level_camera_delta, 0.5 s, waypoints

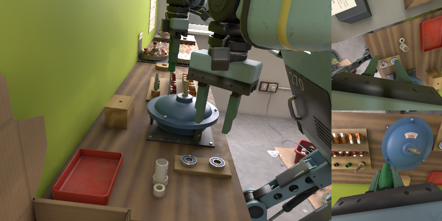R 40 179 811, 0 100 0, 20 0 -98, 27. L 107 204 416, -2 100 1, -84 -2 55, 45. Base. Camera 387, 4 42 91, 100 -9 0

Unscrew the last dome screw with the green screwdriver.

R499485499500545500473 L499500500500500500500 B500500500
